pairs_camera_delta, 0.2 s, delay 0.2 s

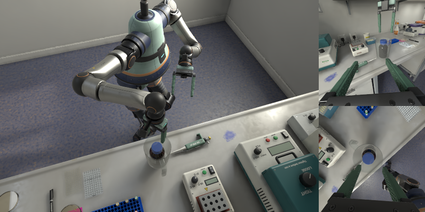R -16 120 856, -1 57 82, -84 -46 31, 62. L 110 -61 1017, -12 95 -29, -99 -11 7, 80. Camera 1891, 0 -56 -83

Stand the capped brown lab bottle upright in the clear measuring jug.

done
